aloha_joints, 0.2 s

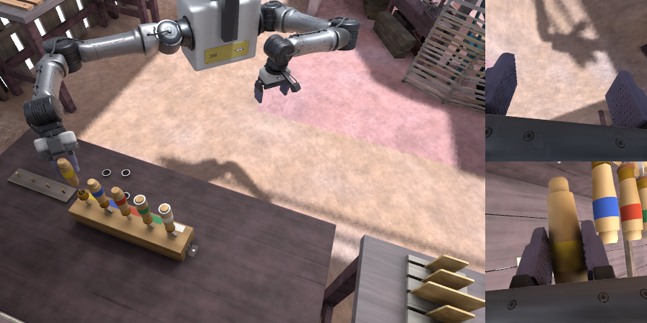R joints 53 94 -47 85 98 -52 -12, 488 -688 253, 70 -1 -71, -2 100 -3, 32. L joints 104 18 -85 103 105 -96 86, 448 3 277, 0 0 -100, 0 -100 0, 94. Torso joints 260. Base. Camera 1151 -518 983, -53 32 -79, 45 89 6
[1.812, 0.320, -1.486, 1.794, 1.831, -1.674, 1.497, 1.00, 0.924, 1.638, -0.813, 1.478, 1.714, -0.914, -0.203, 0.34, 0.260, 0.000, 0.000, 0.000]

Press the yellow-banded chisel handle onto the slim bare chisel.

[1.812, 0.320, -1.486, 1.794, 1.831, -1.674, 1.497, 1.00, 0.911, 1.637, -0.830, 1.479, 1.727, -0.863, -0.160, 0.00, 0.260, 0.000, 0.000, 0.000]
